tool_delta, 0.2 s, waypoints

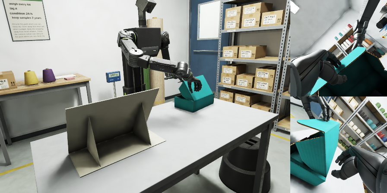R 301 331 1175, 13 99 10, 81 -16 56, 22, tips 13 22 105, 17 56 105, 3 57 106, -10 57 102, -23 58 92. L 288 297 1346, 45 56 -70, -31 83 47, 32, tips 13 -17 105, 17 -62 105, 3 -62 105, -10 -63 102, -23 -65 92. Base. Camera 1281, -2 29 96, 100 5 0

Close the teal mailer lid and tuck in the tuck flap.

R499528509502499500501t500500500i500501500m500500500r500500500l500500500 L500509497498500500498t500500500i500501500m500504499r500500500 B500501501
